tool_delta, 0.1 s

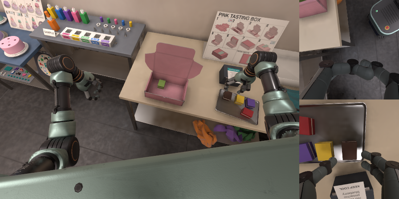R 486 660 435, 0 100 0, -92 0 40, 49, tips 0 -34 146, 12 32 147, -12 32 147. L -257 606 387, 34 94 9, -41 23 -88, 5, tips 0 30 138, 12 22 98, -12 -6 141. Base. Camera 747, 0 87 49, 100 0 0

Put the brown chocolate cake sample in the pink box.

R501501531500500500503t500498500i500502500m500502500 L500500500500500500499t500500500i500500501m500500500 B500500500
